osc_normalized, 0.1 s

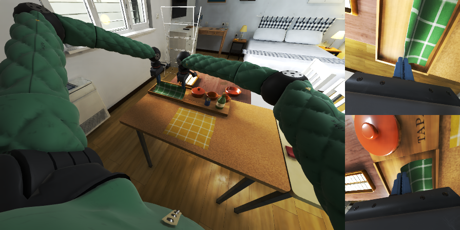R 846 342 79, 15 1 -99, -99 -4 -15, 2. L 835 554 80, 15 1 -99, -99 -5 -16, 2. Base. Camera 136 47 527, 63 35 -70, 48 -88 0

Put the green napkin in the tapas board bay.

[0.067, 0.006, -0.060, -0.008, -0.035, -0.002, 1.00, 0.069, 0.004, -0.064, 0.000, -0.033, -0.002, 1.00, 0.000, 0.000, 0.000]
